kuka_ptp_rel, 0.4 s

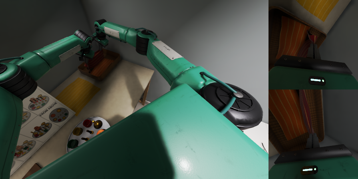R joints 84 14 -85 35 -91 63 -103, 892 -167 889, 35 23 -91, 77 48 41, 2. L joints 89 -3 -99 49 -110 80 -164, 791 -17 890, 35 22 -91, 56 73 39, 2. Torso joints 582. Base. Head -32 57. Camera 117 -38 1359, 46 -29 -84, -53 -85 0

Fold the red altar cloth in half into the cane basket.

R: PTP_REL {A1 -0.84, A2 1.69, A3 -1.59, A4 2.72, A5 -0.53, A6 3.15, A7 1.60}
R: GRIP(0.0)
L: PTP_REL {A1 -1.87, A2 0.05, A3 1.21, A4 1.05, A5 2.51, A6 0.32, A7 -0.07}
L: GRIP(0.0)
